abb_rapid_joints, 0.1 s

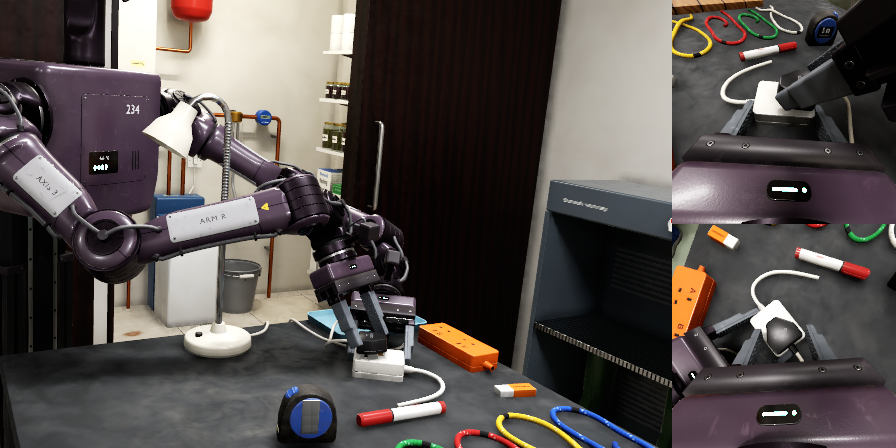R joints 54 -3 -42 66 -64 -83 -66, 647 25 62, 54 -11 -83, -21 -98 -1, 60. L joints 55 33 -62 64 -41 20 -140, 659 51 22, 33 -83 -45, -93 -37 1, 80. Torso joints 713. Camera 1022 -907 429, -42 89 -19, 89 44 8
T_ROB_R: MoveAbsJ [53.6,-2.6,-41.8,65.7,-64.1,-82.5,-66.0], vmax, fine, tool0;
T_ROB_R: g_MoveTo 60.0;
T_ROB_L: MoveAbsJ [54.8,33.0,-61.8,64.3,-41.5,20.3,-139.7], vmax, fine, tool0;
T_ROB_L: g_MoveTo 79.6;
Set_torso [712.8];

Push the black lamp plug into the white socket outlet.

T_ROB_R: MoveAbsJ [54.4,-4.0,-39.2,64.8,-65.8,-84.2,-66.3], vmax, fine, tool0;
T_ROB_L: MoveAbsJ [54.8,32.9,-62.0,64.2,-41.6,20.2,-139.8], vmax, fine, tool0;
T_ROB_L: g_MoveTo 69.9;
